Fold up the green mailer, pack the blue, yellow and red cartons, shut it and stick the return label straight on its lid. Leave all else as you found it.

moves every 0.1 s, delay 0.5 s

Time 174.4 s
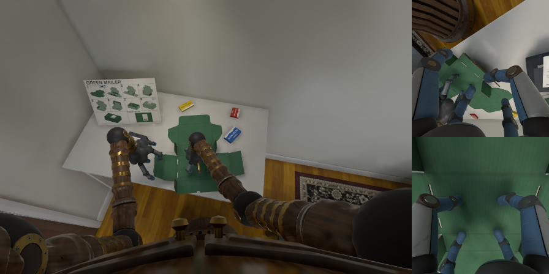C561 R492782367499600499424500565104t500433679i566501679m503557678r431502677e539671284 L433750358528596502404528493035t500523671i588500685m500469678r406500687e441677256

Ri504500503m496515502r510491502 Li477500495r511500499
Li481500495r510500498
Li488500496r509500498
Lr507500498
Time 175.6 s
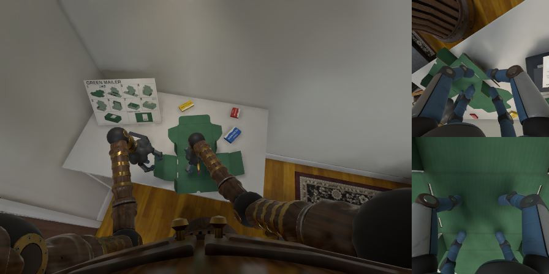C561 R492782367499600500424499565117t500433678i566500679m500570679r430501677e539671283 L433750358528596502404528493045t500532679i533500679m500468679r457500685e441677256

Rt500494501i505498497r509497504
Rt500493501i507497496r509497504 L505499494502497501500e495501486
Rt500493501i507499497r510497504 L513497482506491500500e490500457
Ri506500500r512498503 L521494471510485500500e485497432
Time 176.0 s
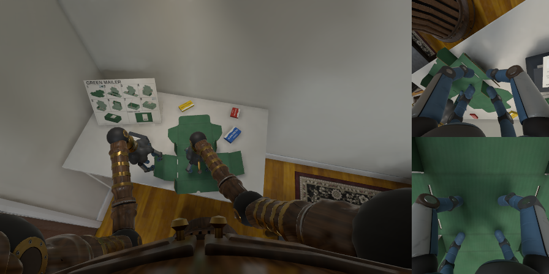C561 R492782367498600499424499565110t500435679i565501680m502564679r428501677e539671284 L433750358528596502404528493045t500532679i533500679m500468679r466500680e440677256

Ri501502503r514499501 L522493466512483499500
Rt500501500i494502504r503502498 L524494466512483498500
Rt500503499i491503504r500502497 L525497467512482498500
Rt500505498i491502504r499501497 L528503466513480498500
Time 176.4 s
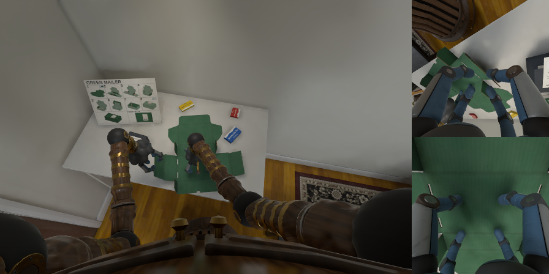C561 R492782367502600502425500566109t500432679i570498676m504561678r430499680e539671282 L436749354528596507405528488045t500532679i533500679m500468679r468500679e439677248

Rt500506498i491501504r504500497 L529509465514479498500
Rt500504499i491500504r509500498 L530519465515479498500
Rt500499501i490499504r514499500 L531528468515479498500
L530534474514480498500e537481468
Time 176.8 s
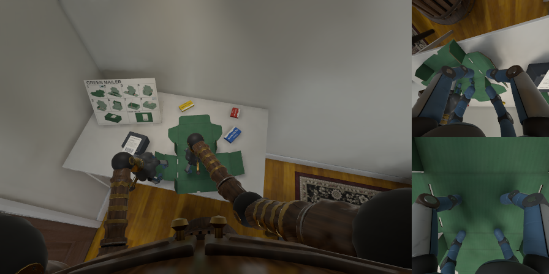C561 R492782368500600501424500565110t500432679i570501678m502561678r429501679e539671284 L444747342523592530411533469045t500532679i533500679m500468679r468500679e433672218

Rt500495502i499499498r502499504 L526536483512484499500e534490486
Rt500493502i500498497r505499504 L517536499507491499500e522503506
Rt500492502i503497496r506498504 L508532512
Rt500490502i500496496 L503524515
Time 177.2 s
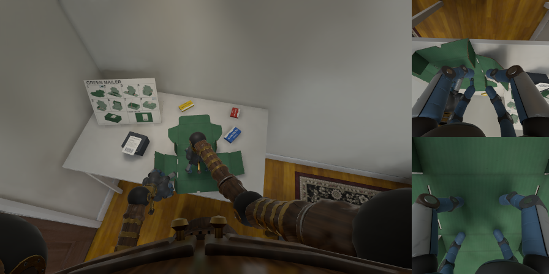C561 R492782368497600499424499565105t500437677i568501680m501561678r431501676e539671285 L456754328512583554425543450045t500532679i533500679m500468679r468500679e441661193

Rt500489501i499496498r502497503 L502515511
Ri498499501r499498503 L501506506
hold
L502500499
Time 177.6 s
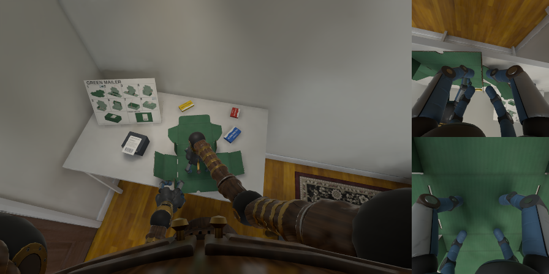C561 R492782368500600501425500566106t500434679i569500678m503560678r435500679e538671285 L462769327504576565433550445045t500532679i533500679m500468679r468500679e450661194

Rt500506499i497504504r493502498
Rt500510498i493506504r490502496
Rt500514497i491507504r491502496
Rt500513498i491506504r489501497 L500501502
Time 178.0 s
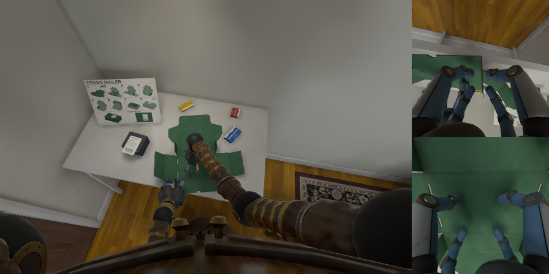C561 R492782368502600502425500566110t500429679i568498676m504558678r436499680e539671284 L463773329504576565433550445045t500532679i533500679m500468679r468500679e451663197

Rt500508500i493504504r492500500
Rt500497502i495503503r497499503 L500501501
hold
Rt500482502i505498497r509498504
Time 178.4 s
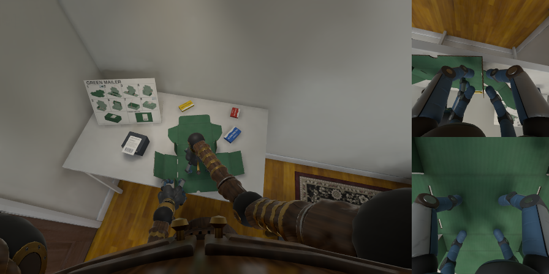C561 R492782367498600500424499565105t500436678i566501678m501561678r431501676e539671284 L463773329504576564433550445045t500532679i533500679m500468679r468500679e451663197

Rt500475501i508497496r509497504 Lt500498500m500502500r502500500
Rt500472499i509497496r509496504 Lt500486502i490500500m500510501r510500500
Rt500475499i508498497r509498504
Rt500489500i505500500 Lt500486501i490500500m500510500r510500500
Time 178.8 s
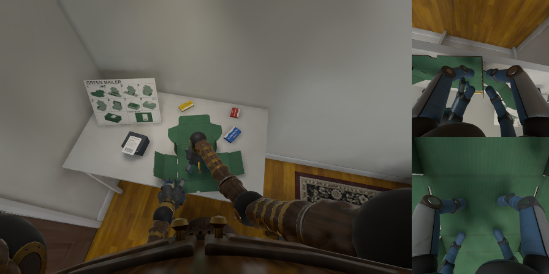C561 R492782367497600498424499565100t500441678i565501680m502561679r430501676e539671285 L463773330504576564433550445045t500532679i533500679m500468679r468500679e450663198

Rt500511501i501502503r506501503 Lt500488498i490500500m500510500r510500500
Li490500499m500511498r510500499
Rt500535498i491501504r496501498 Li488500497m500513496r512500497
Rt500540494i491501504r494500496 Lt500496498i486500495m500515494r514500495
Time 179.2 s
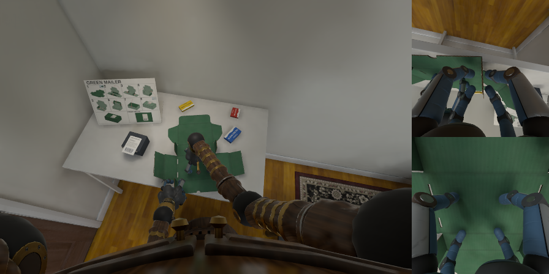C561 R492782368501600502424499565125t500413678i570498676m506558678r434498679e539671283 L463773329504576564433550445028t500522681i527500680m500474680r475500679e451663197

Rt500539491i491500504r492500496 Lt500494497i485500494m499515494
Rt500516497i491500504r495499497 Lt500491495i485501494m498515493r513500494
Rt500486504i491501504r498499500 Lt500489494i484501492m498515492r517499491
Rt500474507i492501504r501499504 Lt500487492r519499489
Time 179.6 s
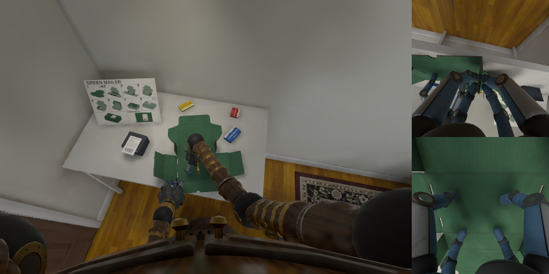C561 R492782368501600502424499565114t500427679i570500677m503560679r434501680e539671283 L463773330504576564433550445009t500512680i516500679m501484679r486500678e450663198

Lt500485491r520498487
Rt500479502i503501498r509500504
Rt500477500i505501496r509500504 L500498506495500500500
Rt500489500i508501496r509500504 L499493515488500499500
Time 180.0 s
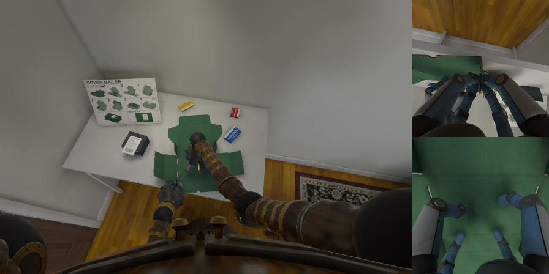C561 R492782367497600499424498565083t500457674i566500679m500560678r430500675e539671284 L463773330504576564433550445006t500512680i512499679m501487679r489501679e450663197

Rt500495500i505501497r509500504 L499491522481500498500
Rt500507501i502501500 L499493523476500498500
Rt500515501i499501503r506499502 L499495524475500498500t500498500r510500494
L499498525474500498500t500497499r515500491
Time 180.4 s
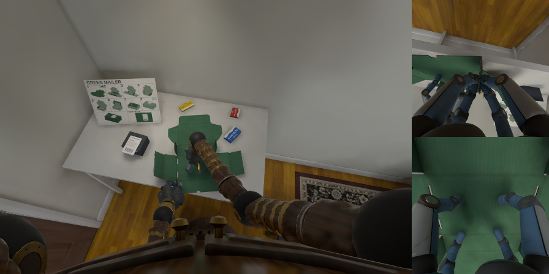C561 R492782368499600500424499565111t500430679i568500678m503560678r432500678e539671285 L463773330504578562433548443005t500511679i512499679m501487679r490500678e450664199

Rt500511499i493498504r498498497 L499501525473500498500t500495498r520499487e501518573
Rt500507498i491497504r494497496 L498504526476500498500t500491496r520497486
Rt500503498i491496504r492496496 L496507526481500498500t500488494m496512493r520495486
Rt500499499i491495504r495496497 L497510524490500499500t500486491i484500491r520494486
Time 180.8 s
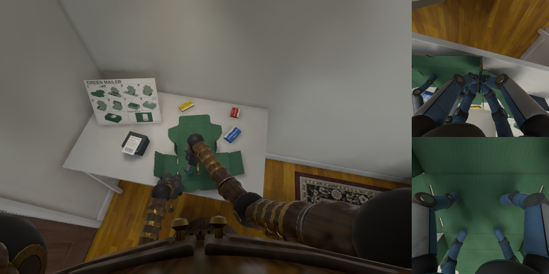C561 R493782368502600503424500565115t500427679i570501676m504561678r434501681e539671284 L462770337506594535435530431005t500512680i512499679m502488679r490501678e447671215

Rt500494500r497496500 L498513522
Rt500491501r500497503 L499516519501500500500
L499516517502500500500t500499500r508500496
Rt500498502i502503498r508503504 L499511511r513501493
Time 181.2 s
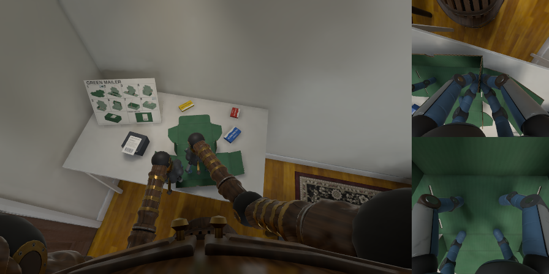C561 R492782367499600500424499565103t500437678i567500678m501560678r431500677e538671284 L462770344508600505435509425005t500513681i512500679m502489679r491502677e446676237

Rt500504502i503505496r509505504 L500505505r517501490
Rt500506501i505506496r509506504 Lt500495498r518498489
Rt500507501i503505497r509505504 Lt500491496i484500491r520496487
Rt500508500i500499501r509504503 Lt500500497i502500499m499495500r502498496
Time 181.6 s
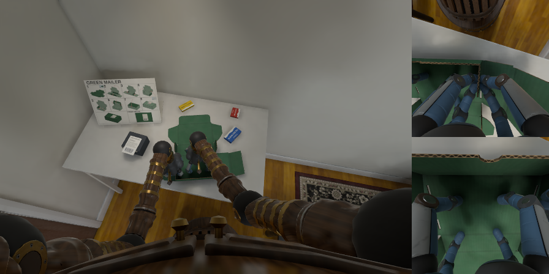C561 R492782367497600499424499565110t500430678i566498680m502559679r430498676e539671284 L461776353509600499435505424004t500511679i512498680m502487679r491500677e444677255

Rt500508499i497497502r509502502 Lt500513499i510500501m500490501r490499501
Li510501501m499490501r490500501
Rt500496499i494493504r498497497 Lt500514499i510502501m499490501r490501501
Ri491491504r494497496 Lt500513500i510501500m499490500r490500500
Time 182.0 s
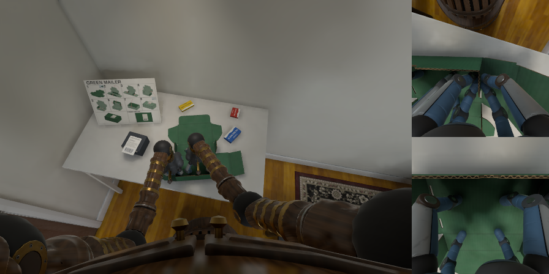C561 R492782367502600501425500566110t500432680i570504676m504562678r433502680e539671284 L461777354509600499435505424006t500513681i512500679m501488679r491502678e444677256

Ri491489504r491497496 Lt500508500i510500500m499490500r490499500
Rt500493501i491488504r494499497 Lt500503500i509499499m499492499r488499501
Rt500492502i490488503r496502500 Lr491499502
Ri489489502r500504503
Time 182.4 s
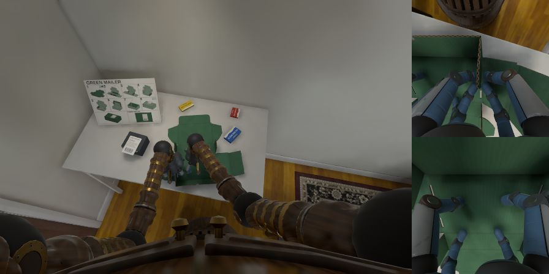C561 R492782367501600502425500566102t500438679i571502677m503560678r434500680e539671283 L461777354509600500435506424028t500526679i521500680m501478680r482502678e444677255

Li501500500m500499500
Rt500502500i499502497r509504504
Rt500506499i504503496r509506504
Rt500509498i506504496r509506504
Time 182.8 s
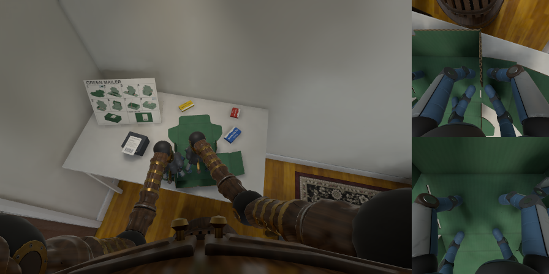C561 R492782367498600498425499566105t500433678i568499680m502558678r428498676e538670284 L461777353509600500435506424045t500533679i531500679m500469679r470501678e444677254

R507515494t500509498i502502497r509504504 L500498500
R506508495i498499500r512502503 L499484500
R506501496t500502500i494496503r512500502 L498468501
R504495494t500493502i495496504r501496498 L497464510501500500500
